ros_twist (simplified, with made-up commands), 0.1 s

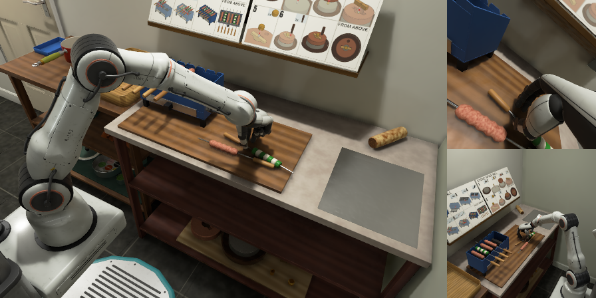R 651 -312 896, 7 0 -100, 100 0 7, 24, tips 21 43 176, 34 89 178, 9 89 178, -14 57 93, -31 56 85. Base. Camera -221 -645 1678, 67 33 -66, 47 -88 3

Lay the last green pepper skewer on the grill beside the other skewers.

twist: {linear: {x: -0.009, y: -0.001, z: 0.081}, angular: {x: 0.00, y: 0.00, z: 0.00}}
gripper: {position: 0.024}
thumb: {thumb_x: 0.000, thumb_y: 0.000, thumb_z: 0.000}
index: {index_x: 0.000, index_y: 0.000, index_z: 0.000}
middle: {middle_x: 0.000, middle_y: 0.000, middle_z: 0.000}
ring: {ring_x: 0.000, ring_y: 0.000, ring_z: 0.000}
little: {little_x: 0.000, little_y: 0.000, little_z: 0.000}
cmd_vel: {linear: {x: 0.000, y: 0.000}, angular: {z: 0.00}}
